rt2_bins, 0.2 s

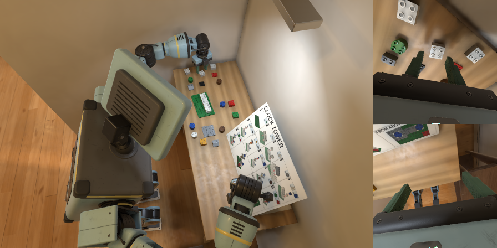R 500 -209 204, 0 0 -100, 0 -100 0, 110. L 504 608 52, 1 0 -100, 92 40 1, 46. Base. Camera 315 -363 1116, 4 49 -87, 99 -13 -3

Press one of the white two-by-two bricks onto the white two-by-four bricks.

0 128 128 128 128 128 128 0 128 132 125 128 128 128 147 128 128 128
